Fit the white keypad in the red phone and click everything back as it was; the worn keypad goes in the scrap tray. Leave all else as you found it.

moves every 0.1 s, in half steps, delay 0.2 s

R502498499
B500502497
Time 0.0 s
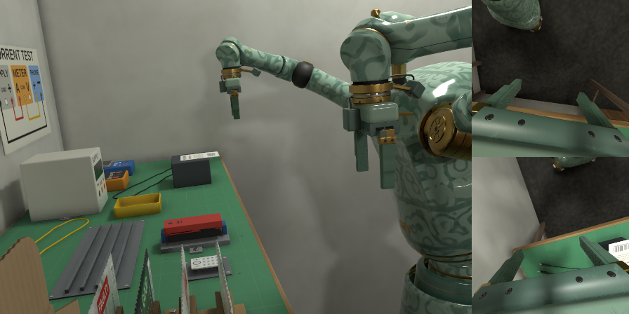C512 R496542634500600501505501400110e559513658 L555551438500600501506501400110e627493427

L502498499 B502507488
B504515477
R500500500 B506522466
B507529455
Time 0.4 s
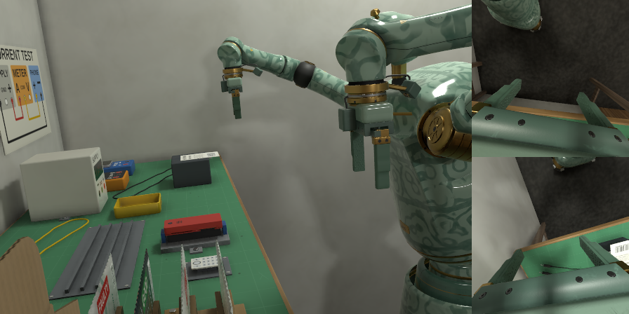C512 R500542637500600501500501400110e563513658 L549551438500600501501501400110e622493424

B509534446
B511539438
L500500500 B513543432
B513546427
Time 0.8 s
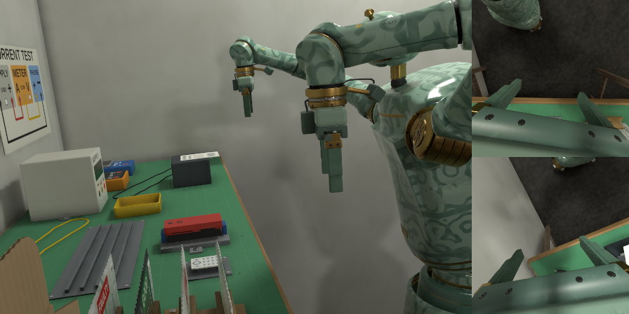C512 R512542644500600501486501401110e578513655 L531551440501600501487501401110e599493415

B514548424
B515549422
B514549423
B513547425
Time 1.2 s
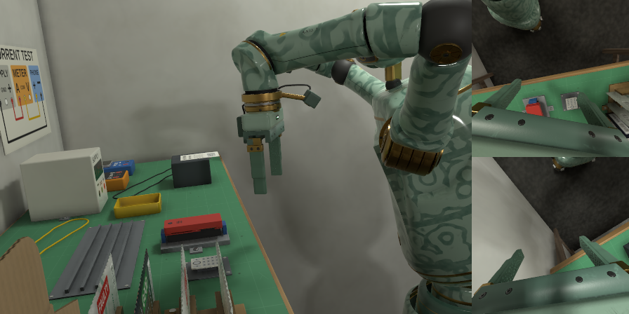C512 R532542651500600501464501407110e599513647 L504551448501600501464501407110e564493408

B513544429
B512540436
B510537443
B508531452
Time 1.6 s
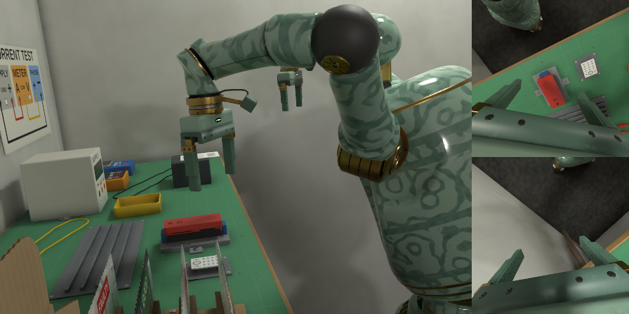C512 R552542654500600501444501417110e616513635 L481551462501600500445501417110e531493410

B507525460
B505517472
B502510484
hold
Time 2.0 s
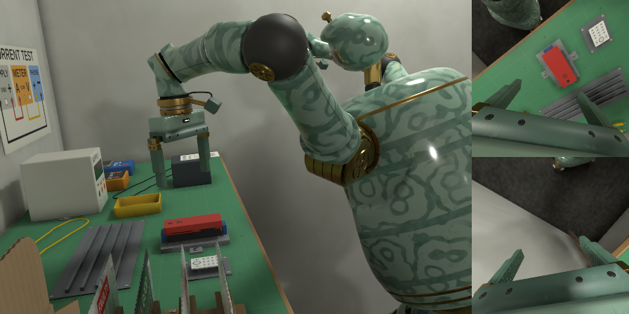C512 R563542653500600501435501424110e625513627 L469551471501600500435501424110e513493414

hold
hold
hold
hold
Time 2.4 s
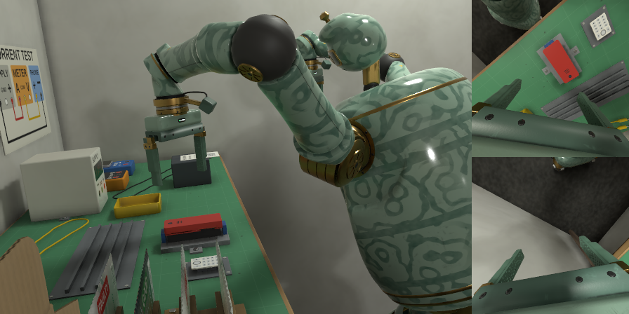C512 R564542653500600501434501425110e626513626 L468551472501600500434501425110e511493414

hold
L501498497500496500500
L502500495500492500492e499506494
L504500489500484500500e501512488
L504498485500476500486e507510486
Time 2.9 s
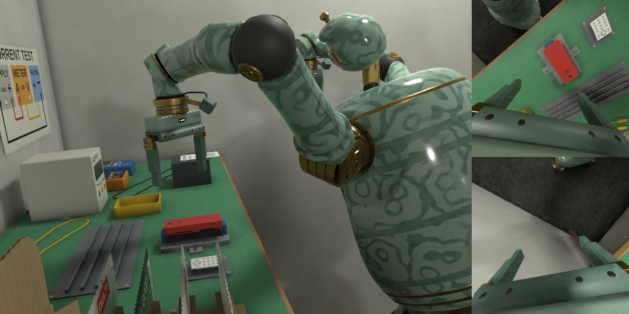C512 R564542653500600501434501425110e626513626 L468551472501600500436501423110e511493413

L505498482500470500500e509510485
L506498480500466500492e510512483
L508498479500466500500e509514481
L506498480500468500492e510514483
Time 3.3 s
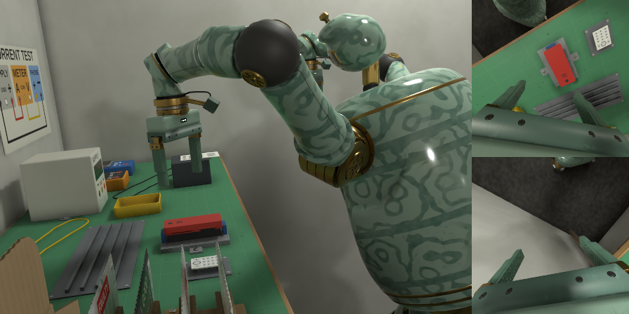C512 R564542653500600501434501425110e625513626 L469551468501600500452501412086e513496410

L505498478498466501500
L505498478499466503497
L506496480501466502500e513508485
L504498481500466500500e506514484
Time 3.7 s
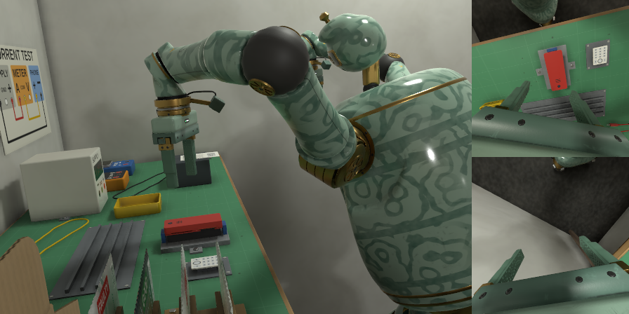C512 R564542653500600501434501425110e625513626 L470551463500600500479500402075e517496408

L504500479500466500500e512508488
L506502480500468500500e505520482
L508504483500472500500e503518483
L505510487499478498500e508506492
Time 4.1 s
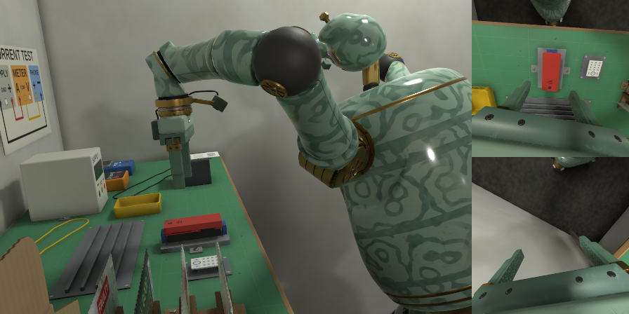C512 R564542653500600501434501425110e625513626 L471551460500600500502500400075e519500404

L503514492
L503516497500496500500
L502510499
hold
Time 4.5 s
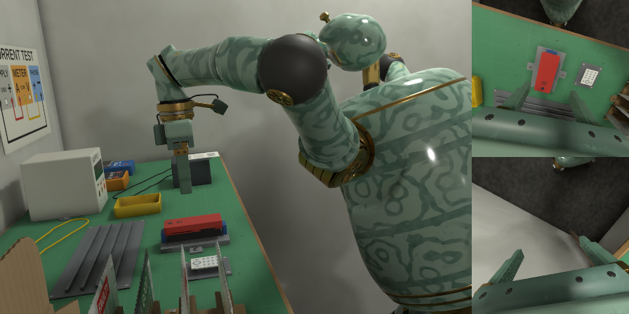C512 R564542653500600501434501425110e626513626 L472554457500600500515500401075e520501402

hold
hold
hold
hold
hold
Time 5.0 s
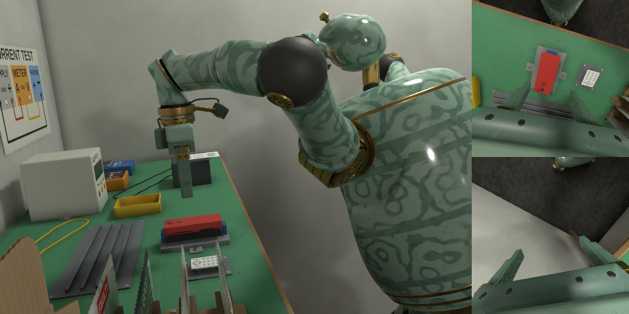C512 R564542653500600501434501425110e626513626 L472554457500600500516500401075e520502402

L501510502500502500495
L503526507500502500489
L504546514500504500500
L503562516498504501500
L501560513e472532491
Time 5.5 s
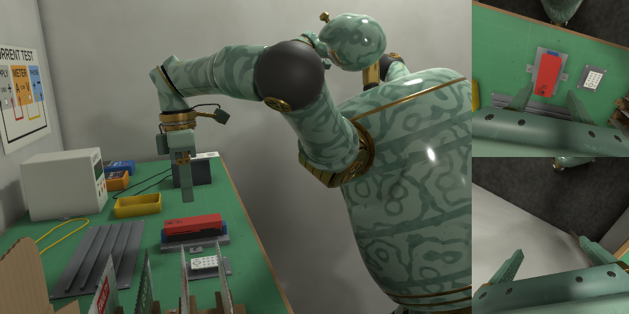C512 R564542653500600501434501425110e626513626 L473562459500600500513500401064e517504402

L502546505501502502500
L501530502
L502518499
L500510500
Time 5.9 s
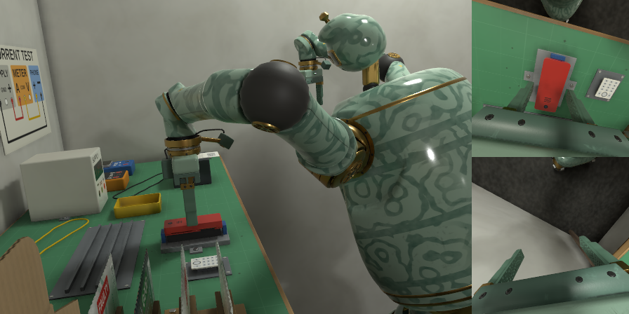C512 R564542653500600501434501425110e626513626 L473571461499600500512500401064e512509400

L500504500
hold
hold
hold
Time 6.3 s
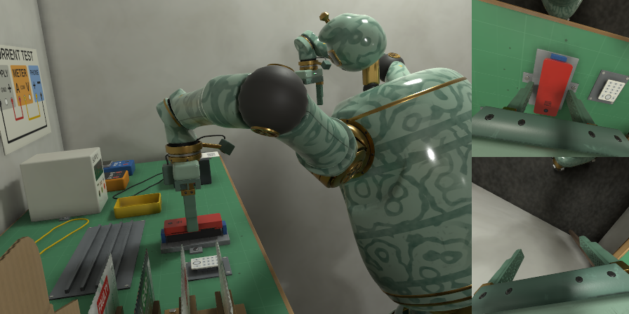C512 R564542653500600501434501425110e626513626 L473573461499600500512500401064e512510400

hold
L502498499500500500472
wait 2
L500500500
hold
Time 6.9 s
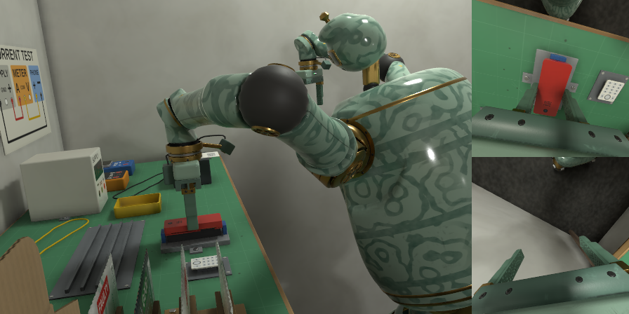C512 R564542653500600501434501425110e625513626 L473572461499600500512500401047e512510400

hold
L500494500
L500486500
L500476500
L502474499
L502480499
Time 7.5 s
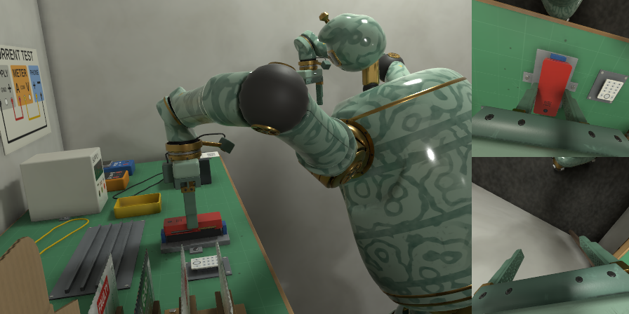C512 R564542653500600501434501425110e626513626 L473570461499600500512500401047e513509401

L500482500
hold
hold
hold
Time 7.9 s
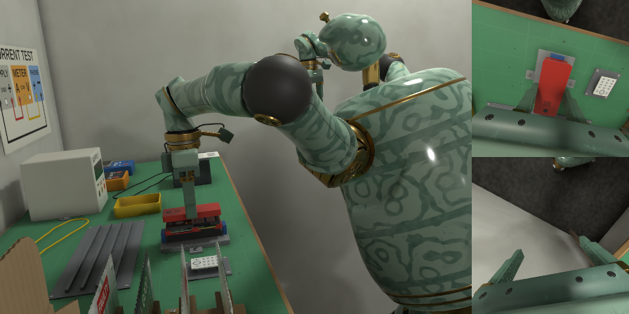C512 R564542653500600501434501425110e626513626 L473567461499600500512500401047e514507401

L488498503e484508503
L471498509
L445498520
L423498528
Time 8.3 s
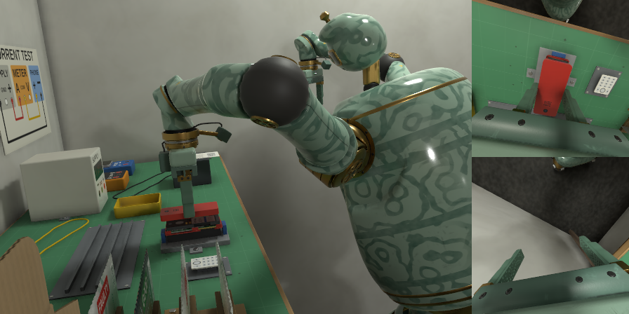C512 R564542653500600501434501425110e626513626 L468566462500600500512500401047e511508402

L407498533
L398496537
L394496538
L398500537
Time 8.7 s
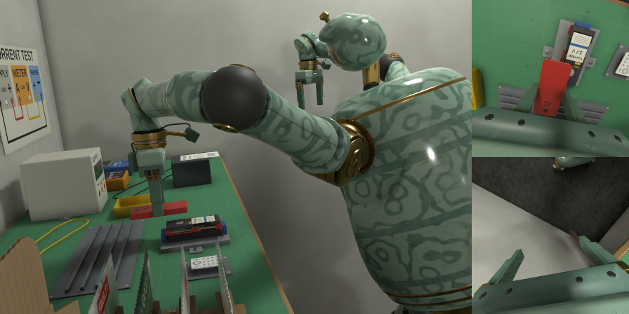C512 R564542653500600501434501425110e626513626 L450566469501600499512499401047e495509412

L417522530e450504560
L438546523e458520543
L464550514e472524521
L486542504
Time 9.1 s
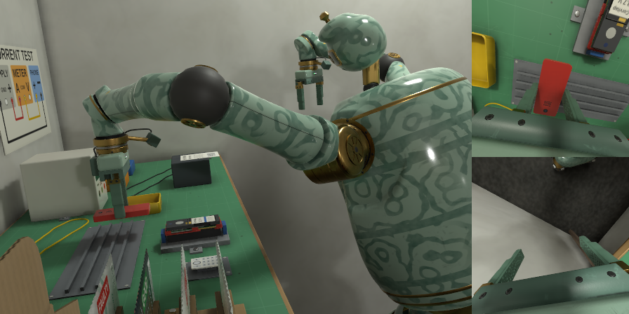C512 R564542653500600501434501425110e626513626 L431573476501600499513499401047e484509426

L500526500
L502514499
hold
hold
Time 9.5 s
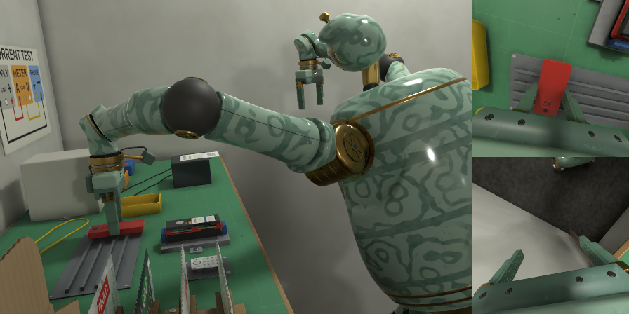C512 R564542653500600501434501425110e626513626 L430578476500600500513500401047e482512426

L502500499
hold
L502500499500500500517
hold
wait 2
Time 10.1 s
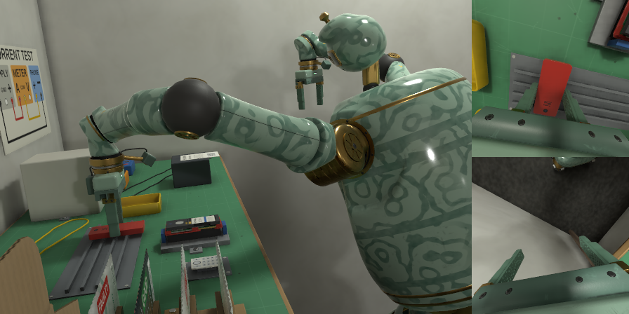C512 R564542653500600501434501425110e625513626 L430578476500600500513500401064e482512426

hold
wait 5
L501484497
L504468498
L519452494
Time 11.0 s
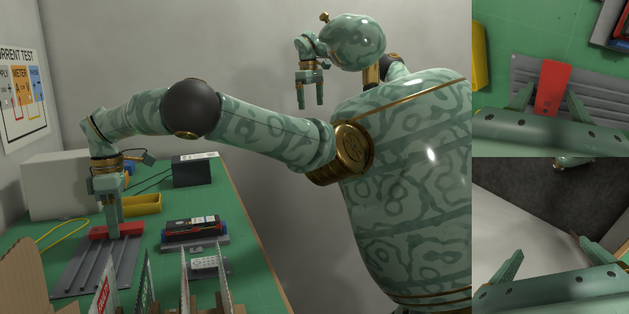C512 R564542653500600501434501425110e625513626 L430576476499600500513500401064e482512426

L539446485500500500495
L569458474
L594480465499500498496e548514431
L604494463
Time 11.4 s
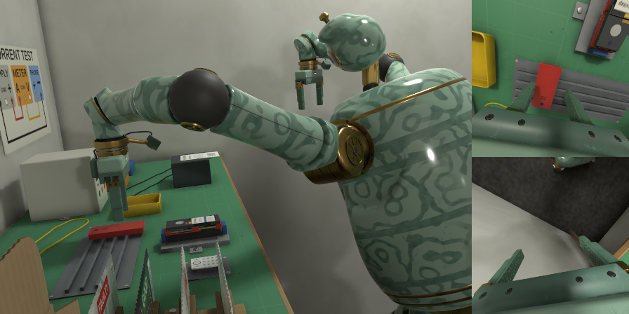C512 R564542653500600500434501425110e625513626 L441567472499600500513500401054e488509420

L606498464
L605498464
L600500464
L579512471
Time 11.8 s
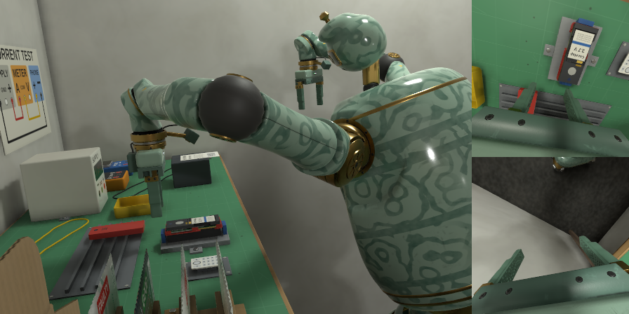C512 R564542653500600500434501425110e625513626 L461566465499600500512500401054e502511405

L553522481e538506477
L526524490
L509518496
L504510498
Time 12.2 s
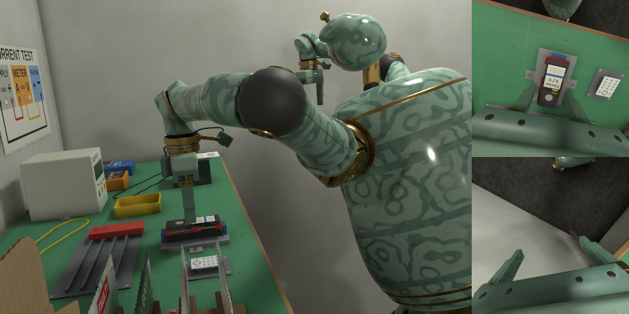C512 R564542653500600501434501425110e626513626 L473570461499600500512500401054e512511400

L502504499
hold
hold
L500500500
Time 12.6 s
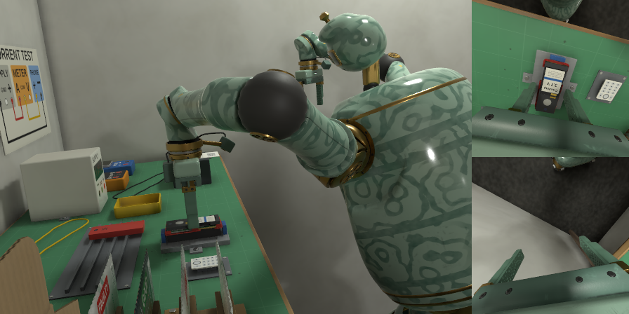C512 R564542653500600501434501425110e626513626 L473572461500600500512500401054e512512399

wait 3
L500500500502498499474
hold
L501500497500500500500
hold
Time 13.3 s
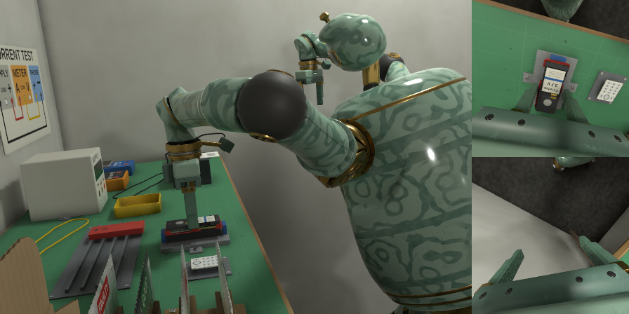C512 R564542653500600501434501425110e626513626 L473572461500600500513500401039e511512399

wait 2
L502490499
L502482499
L502472499
L502472499
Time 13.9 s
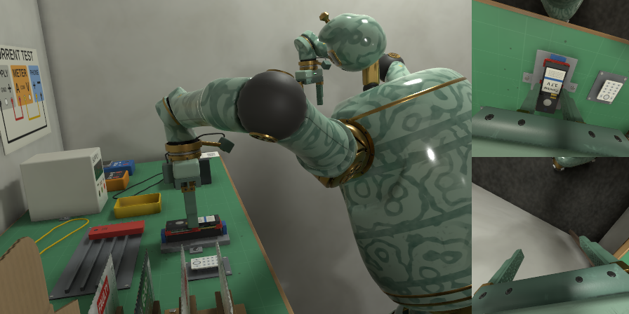C512 R564542653500600501434501425110e625513626 L473571461500600500513500401039e512511400

L500476500
L500480500
hold
L502496499
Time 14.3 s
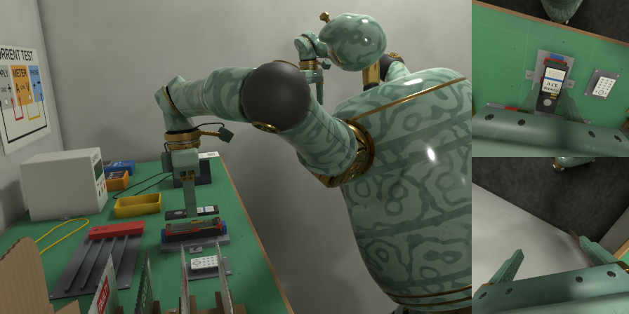C512 R564542653500600501434501425110e626513626 L473565461500600500513500401039e514508401

hold
hold
L490500491e494510496
L475500483e491514495
L453500468e488516499
